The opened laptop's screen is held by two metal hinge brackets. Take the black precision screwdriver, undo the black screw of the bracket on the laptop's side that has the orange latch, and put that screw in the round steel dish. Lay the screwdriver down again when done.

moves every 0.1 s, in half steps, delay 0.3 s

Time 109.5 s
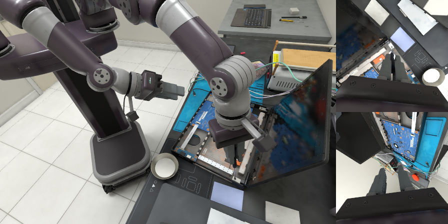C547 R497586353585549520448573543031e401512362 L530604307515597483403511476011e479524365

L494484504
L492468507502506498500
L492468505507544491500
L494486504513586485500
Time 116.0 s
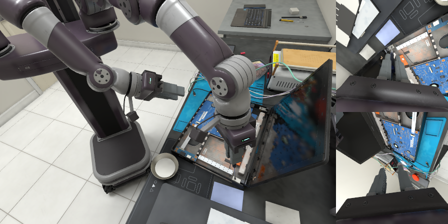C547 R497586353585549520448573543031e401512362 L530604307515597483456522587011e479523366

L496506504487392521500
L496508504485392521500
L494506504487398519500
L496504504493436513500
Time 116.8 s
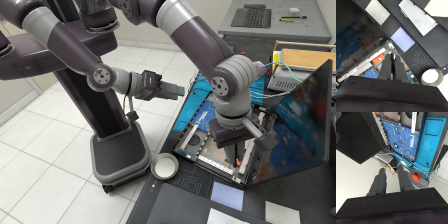C547 R497586353585549520448573543031e401512362 L531604307515597483403510476011e479524366

hold
L494484504
L491468509500506498500
L491470509505544492500
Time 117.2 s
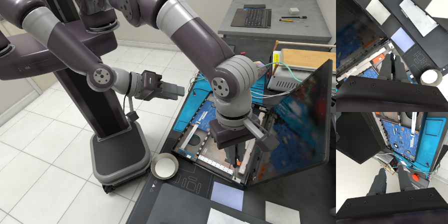C547 R497586353585549520448573543031e401512362 L530604306515597483404510475011e479524365

L494486506513586485500
L498496502517604483500
L500498500517606483500
L496498502515606481500
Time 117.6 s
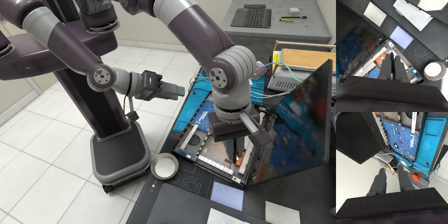C547 R497586353585549520448573543031e401512362 L530600307515597483402517509011e478518366

L496496502515606481500
L496496502517606481500
L498498504515606481500
L498498504515606483500
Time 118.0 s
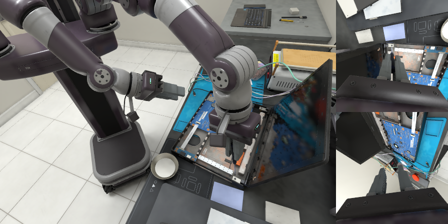C547 R497586352585549520448573543031e401512362 L530600307515597483442522579011e478518366

L498496502517606483500
L498496500517608481500
L498498502515608481500
L498496502515608481500
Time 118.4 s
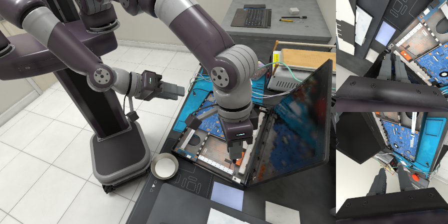C547 R497586353585549520448573543031e401512362 L530600308514598483520513597011e478519366

L498496502515606481500
L498496500517608481500
L496498500517606479500
L496498500515608479500
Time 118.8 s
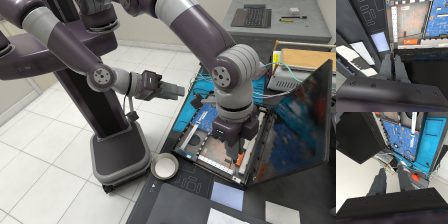C547 R497586352585549520448573543031e401512362 L530600308514598483580499560011e479519366

L496496500515606481500
L496496504515606481500
L496498500517608481500
L498498500517608481500
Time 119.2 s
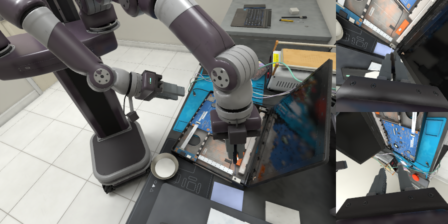C547 R497586352585549520448573543031e401512362 L530600307515597483594481473011e478519366

L498498502515606481500
L496496502515606481500
L496496502515606481500
L496496500515606481500
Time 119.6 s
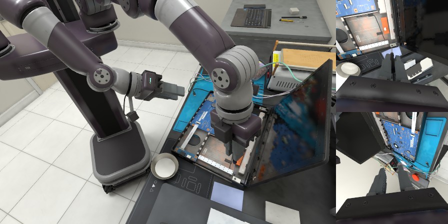C547 R497586352585549520448573543031e401512362 L530600307515598483541479411011e478519366

L498498500515600483500
L498504500509562489500
L498510500502522496500
hold
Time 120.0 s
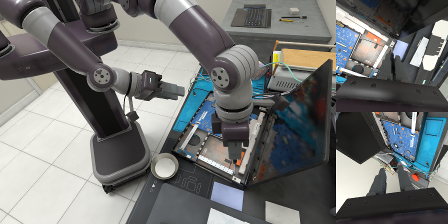C547 R497586353585549520448573543031e401512362 L530600307514598484463490408011e478519366

L498500502
hold
hold
L498504500
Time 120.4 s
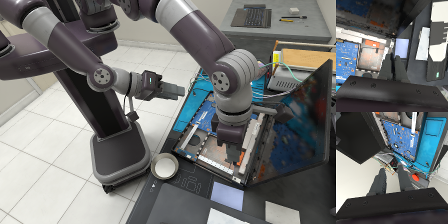C547 R497586353585549520448573543031e401512362 L530601307514598483454491411011e479521366

L500510498
L500510498
L498508500
L498506502
L494506502500492500500
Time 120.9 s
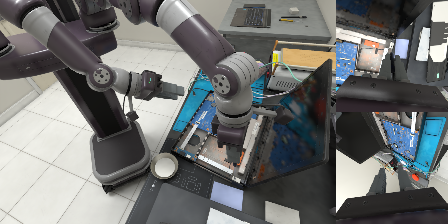C547 R497586352585549520448573543031e401512362 L531604306514598483454492411011e479524366

L496506502495454508500
L494506502489414515500
L496506504485398519500
L494508506483394519500
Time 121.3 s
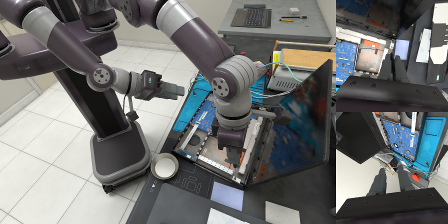C547 R497586353585549520448573543031e401512362 L531604306515597483468489406011e479525365

L496506506483392521500
L494506504485390521500
L494506504485392521500
L496506504485392521500
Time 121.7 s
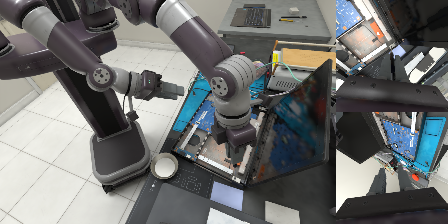C547 R497586353585549520448573543031e401512362 L531604307515597482545477414011e479523366

L496506504485392521500
L496506504485392521500
L496506504485392521500
L494506504485392519500
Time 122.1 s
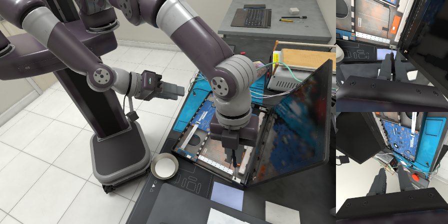C547 R497586353585549520448573543031e401512362 L531604307515597483596481477011e479524366

L494506504485392519500
L496506504485392521500
L496506504485390521500
L494508504485390519500
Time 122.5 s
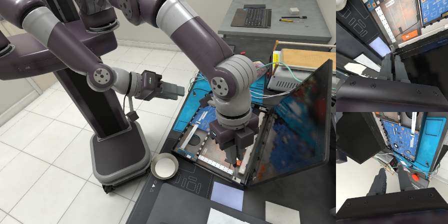C547 R497586353585549520448573543031e401512362 L531604307516597483583496555011e479523366

L494508504485392519500
L496508506483392521500
L496508504485392521500
L494508506485392521500
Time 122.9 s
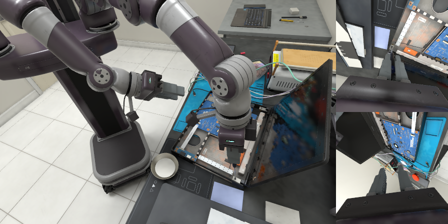C547 R497586353585549520448573543031e401512362 L530604307515597483516515598011e479523366

L492508505485390519500
L494508502487392519500
L494506502487392521500
L496508504485392521500
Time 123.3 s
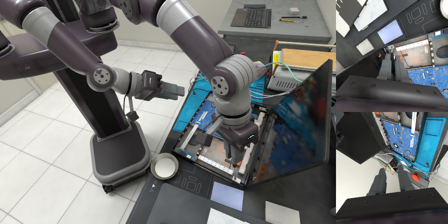C547 R497586353585549520448573543031e401512362 L530604307515597482439524575011e479522366

L496508504485390521500
L494508506485398519500
L496506502493436513500
L498504502498476506500
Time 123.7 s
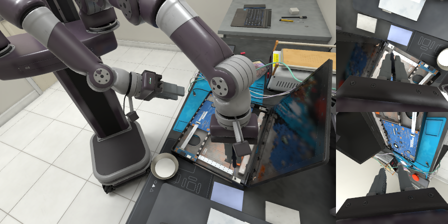C547 R497586353585549520448573543031e401512362 L530604307515597483401516504011e479524366

hold
L496504504
hold
hold
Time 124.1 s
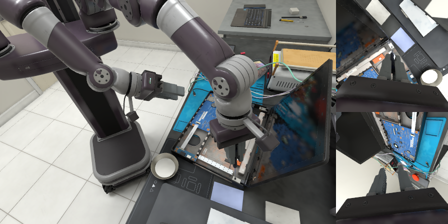C547 R497586353585549520448573543031e401512362 L531604307515597483404510476011e479524366

L494484504
L490468507502506498500
L492470505507544491500
L494484504513586485500
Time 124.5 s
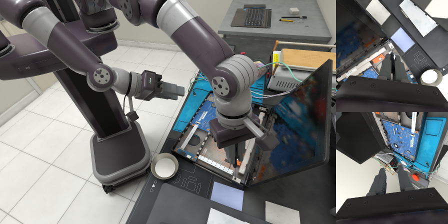C547 R497586352585549520448573543031e401512362 L530603307515597483404510475011e479522366

L496496502517604483500
L498498502517606481500
L498498504515608481500
L498496502515606483500
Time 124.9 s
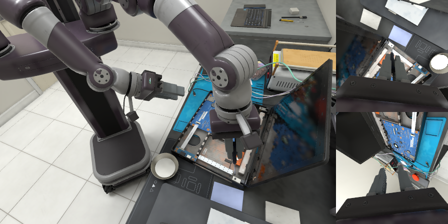C547 R497586353585549520448573543031e401512362 L530599307515598483406519529011e478519366

L498496502517606483500
L498498504515606481500
L498498502515606481500
L498496502515608481500
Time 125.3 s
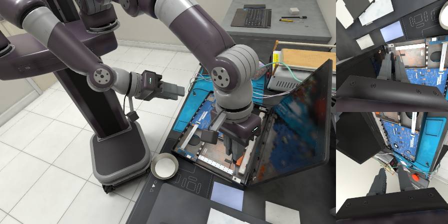C547 R497586353585549520448573543031e401512362 L530600307514598484460521589011e478519366

L496498500517608481500
L496496500517606481500
L498498502515606481500
L498496502515608481500
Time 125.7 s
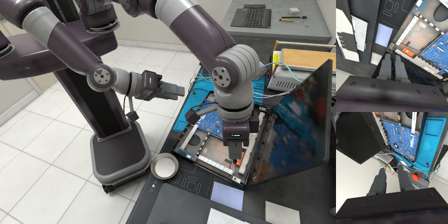C547 R497586353585549520448573543031e401512362 L530600307514598483540510591011e478519366

L498496502515606481500
L498496500517608481500
L498498500517608481500
L496498502515606481500
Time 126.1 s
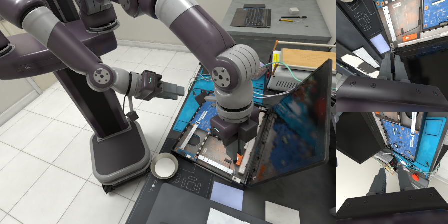C547 R497586353585549520448573543031e401512362 L530600307514598483594492533011e478519366

L496496502515608481500
L496496502515606481500
L496496500515606481500
L498496500515608481500
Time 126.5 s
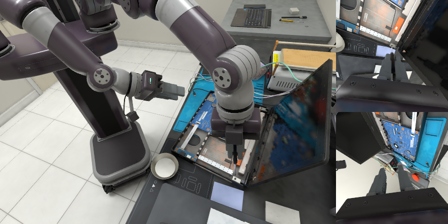C547 R497586352585549520448573543031e401512362 L530600307514598483586479454011e479520366

L498498502515608481500
L496498502515606481500
L494498502515608479500
L494498500515600481500
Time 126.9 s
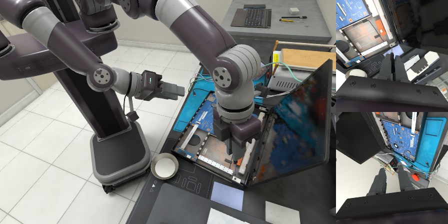C547 R497586352585549520448573543031e401512362 L530599307514598483532480407011e479520366

L498502498509560489500
L498510498504522496500
Le506506496
hold
